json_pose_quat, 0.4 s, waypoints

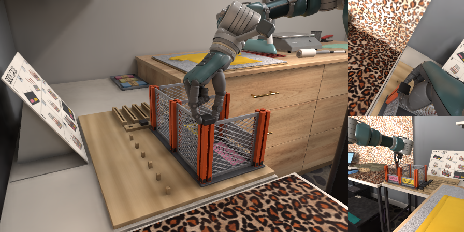R 683 -19 185, 3 19 -98, 99 -12 0, 10, tips 16 30 124, 15 66 125, 6 45 63, -10 43 55, -22 42 51. Base. Camera 1011 380 401, -48 -79 -39, -85 52 -1
{"arm": {"position": [0.683, -0.019, 0.185], "rotation": [0.062, -0.744, -0.661, -0.073], "gripper": 0.010, "thumb": [0.016, 0.030, 0.124], "index": [0.015, 0.066, 0.125], "middle": [0.006, 0.045, 0.063], "ring": [-0.010, 0.043, 0.055], "little": [-0.022, 0.042, 0.051]}, "base": [0.000, 0.000, 0.000]}

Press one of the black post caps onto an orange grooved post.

{"arm": {"position": [0.684, -0.019, 0.183], "rotation": [0.062, -0.744, -0.661, -0.070], "gripper": 0.000, "thumb": [0.019, 0.062, 0.110], "index": [0.021, 0.035, 0.111], "ring": [-0.010, 0.044, 0.055], "little": [-0.021, 0.041, 0.051]}}
